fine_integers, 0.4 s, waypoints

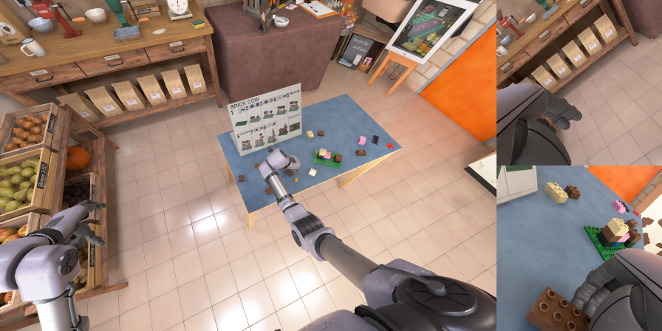R 522 -388 27, 0 0 -100, 3 -100 0, 26, tips 15 26 124, 22 67 125, 5 67 125, -11 40 61, -27 38 56. L 471 365 308, 0 0 -100, -100 0 0, 96, tips 15 12 123, 26 -105 124, 5 -106 125, -16 -106 122, -40 -102 103. Base. Head -23 62. Camera 219 -25 842, 43 -18 -88, -39 -92 0
52183,-38793,2718,31400,436,27,2552,1481,2649,12404,2225,6699,12547,500,6703,12514,-1142,4026,6120,-2712,3769,5618,47055,36459,30753,-22218,22210,-1,9600,1502,1197,12309,2592,-10542,12444,500,-10619,12530,-1612,-10633,12168,-3972,-10202,10319,0,0,0,-3992,10834

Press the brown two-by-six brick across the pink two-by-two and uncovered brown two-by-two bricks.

50772,-44710,7718,31322,2368,38,1052,1886,5868,11155,2128,4922,12012,500,5112,11893,-1144,4110,5680,-2715,3870,5284,47057,36396,30777,-22221,22211,4,9600,1500,1195,12310,2592,-10541,12444,500,-10617,12530,-1612,-10633,12168,-3972,-10201,10319,16,-54,-1,-3966,10834
